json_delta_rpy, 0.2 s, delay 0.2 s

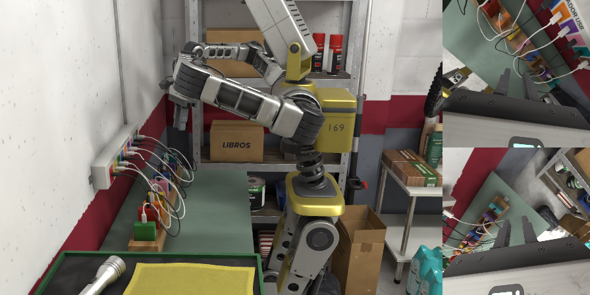R 425 -324 306, 14 -10 -98, -55 -84 0, 25. L 412 -30 307, 15 10 -98, 61 -79 1, 26. Base. Camera 197 1208 703, 6 -93 -35, -100 -6 0

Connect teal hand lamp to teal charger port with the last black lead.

{}
